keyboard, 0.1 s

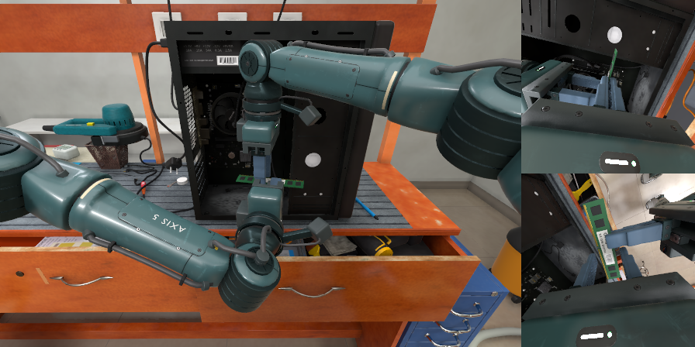R 4 237 421, 0 100 0, -20 0 -98, 42. L 29 245 400, 20 -1 98, 0 100 1, 3. Base. Head 0 29. Camera 1360, 0 48 88, 100 0 0

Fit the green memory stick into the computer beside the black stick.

R> d2 r9 L> x3
